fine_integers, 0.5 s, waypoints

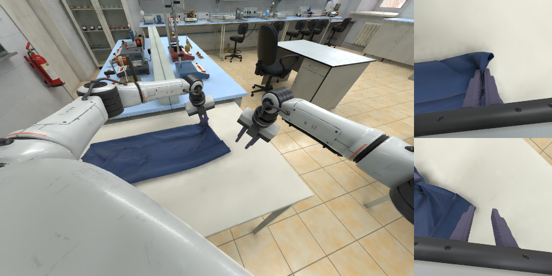R 564 124 891, 17 25 -95, -6 -96 -27, 38. L 630 361 849, 30 -1 -95, 69 -68 23, 7. Base. Head 32 46. Camera 138 42 1336, 59 37 -72, 53 -85 0
56382,12355,89117,-28657,1142,-2282,3806,63015,36065,84852,27384,11837,4171,739,0,0,0,5577,8013

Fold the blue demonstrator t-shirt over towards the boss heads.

55969,13875,88713,-28674,-3705,-2992,4106,62795,36170,84959,26210,11508,5120,799,0,1,1,5571,8013
